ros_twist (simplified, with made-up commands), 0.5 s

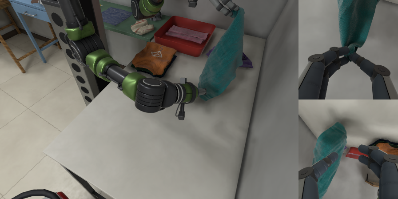R 545 -199 187, 3 77 -64, -95 -18 -26, 40, tips 0 -29 145, 12 28 146, -12 28 146. L 591 8 409, 86 -4 -51, -1 100 -10, 0, tips 0 10 145, 12 -7 145, -12 -5 147. Base. Camera 604 -670 659, -28 59 -76, 90 43 0

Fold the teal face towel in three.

right_twist: {linear: {x: 0.000, y: 0.000, z: 0.000}, angular: {x: 0.00, y: 0.00, z: 0.00}}
right_gripper: {position: 0.039}
right_thumb: {thumb_x: 0.000, thumb_y: 0.000, thumb_z: 0.000}
right_index: {index_x: 0.000, index_y: 0.000, index_z: 0.000}
right_middle: {middle_x: 0.000, middle_y: 0.000, middle_z: 0.000}
left_twist: {linear: {x: 0.006, y: 0.006, z: -0.001}, angular: {x: -0.43, y: -0.05, z: 0.03}}
left_gripper: {position: 0.000}
left_thumb: {thumb_x: 0.000, thumb_y: 0.000, thumb_z: 0.000}
left_index: {index_x: 0.000, index_y: 0.000, index_z: 0.000}
left_middle: {middle_x: 0.000, middle_y: 0.000, middle_z: 0.000}
cmd_vel: {linear: {x: 0.000, y: 0.000}, angular: {z: 0.000}}
